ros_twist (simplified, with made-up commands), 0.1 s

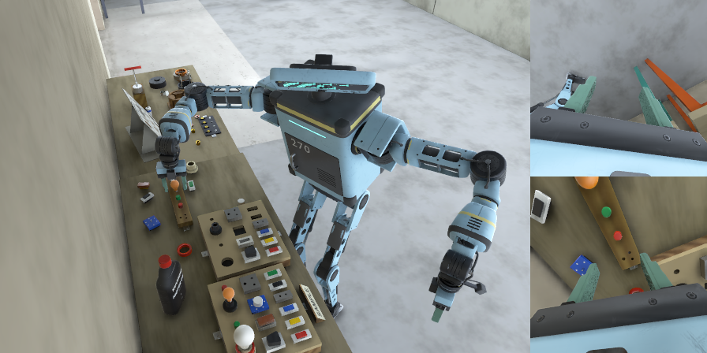R 486 -385 152, -1 0 -100, -79 62 0, 64. L 249 646 107, 0 1 -100, 97 24 0, 68. Base. Camera 1151 802 1258, -55 -55 -63, -70 72 -2

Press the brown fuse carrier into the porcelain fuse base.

right_twist: {linear: {x: 0.005, y: -0.231, z: -0.053}, angular: {x: -0.02, y: 0.02, z: -0.19}}
right_gripper: {position: 0.064}
left_twist: {linear: {x: 0.000, y: 0.000, z: 0.000}, angular: {x: 0.00, y: 0.00, z: 0.00}}
left_gripper: {position: 0.068}
cmd_vel: {linear: {x: 0.000, y: 0.000}, angular: {z: 0.00}}
